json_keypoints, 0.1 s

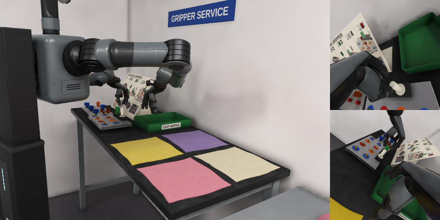R 488 -136 147, -1 1 -100, 34 94 1, 96, tips 17 -13 122, 29 106 123, 6 107 125, -18 107 121. L 517 110 137, 3 0 -100, -100 -8 -3, 24, tips 16 -26 123, 25 -67 125, 6 -67 124, -13 -41 66. Base. Camera -471 -973 452, 77 59 -24, 62 -79 4
{"right": {"points": [489.2, -137.4, 267.2, 468.5, -190.6, 146.8, 508.2, -81.6, 147.6], "thumb": [16.9, -12.7, 121.9], "index": [29.1, 106.0, 123.5], "middle": [5.6, 107.0, 124.6], "ring": [-18.0, 106.8, 121.1]}, "left": {"points": [513.7, 109.9, 257.2, 495.2, 108.2, 136.7, 538.8, 111.8, 137.9], "thumb": [16.5, -26.5, 123.0], "index": [25.3, -66.8, 124.7], "middle": [5.6, -66.7, 124.1], "ring": [-13.2, -40.7, 65.9]}, "base": [0.0, 0.0, 0.000]}

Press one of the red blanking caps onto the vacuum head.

{"right": {"points": [489.0, -136.9, 267.5, 468.3, -190.2, 147.1, 508.0, -81.2, 147.9], "thumb": [16.8, -12.7, 121.9]}, "left": {"points": [520.2, 131.9, 271.2, 501.4, 132.2, 150.7, 544.9, 132.8, 151.8], "thumb": [16.5, -26.3, 123.1], "index": [24.9, -66.1, 124.7], "middle": [5.6, -66.8, 124.1], "ring": [-13.3, -40.6, 66.7]}}
